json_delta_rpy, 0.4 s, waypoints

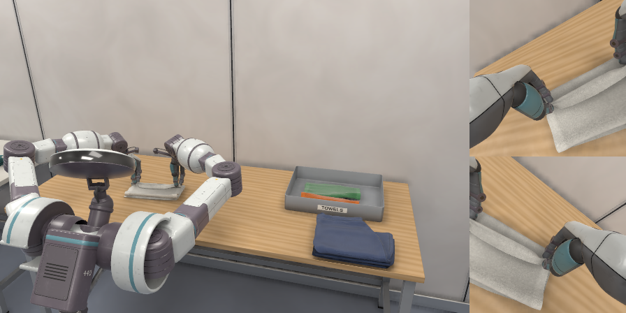R 927 86 850, -19 3 -98, 97 12 -18, 0, tips 23 51 152, 30 71 154, 6 69 153. L 901 311 850, -17 -8 -98, -98 -12 18, 2, tips 23 -49 152, 30 -70 154, 6 -71 154. Base. Camera -790 -738 1799, 88 26 -40, 28 -96 -2

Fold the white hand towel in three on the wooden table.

{"right": {"position": {"x": 5.7, "y": 0.6, "z": -8.2}, "rotation": {"roll": 0.7, "pitch": -6.4, "yaw": 0.0}, "thumb": {"thumb_x": 0.1, "thumb_y": 10.8, "thumb_z": -4.2}, "index": {"index_x": -0.9, "index_y": -9.6, "index_z": -2.9}, "middle": {"middle_x": 0.1, "middle_y": -1.9, "middle_z": -0.9}}, "left": {"position": {"x": 5.7, "y": -0.7, "z": -6.5}, "rotation": {"roll": 0.9, "pitch": -6.5, "yaw": -0.1}, "grip": 0.00, "thumb": {"thumb_x": -0.2, "thumb_y": -14.1, "thumb_z": -5.2}, "index": {"index_x": -0.5, "index_y": 10.5, "index_z": -3.9}, "middle": {"middle_x": 0.5, "middle_y": 3.9, "middle_z": -1.7}}}
